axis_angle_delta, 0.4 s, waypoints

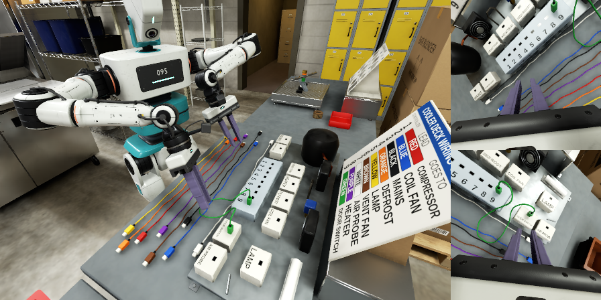R 618 -199 142, 43 4 -90, 61 -75 26, 23. L 474 85 156, 32 23 -92, -22 -93 -30, 23. Base. Camera 971 -449 599, -60 58 -55, 71 71 -3

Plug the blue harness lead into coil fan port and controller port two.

right position: -2.7 -2.7 -0.5; rotation: -0.71 0.43 0.56 26.5
left position: -2.4 6.7 -1.8; rotation: 0.39 0.72 -0.57 26.7
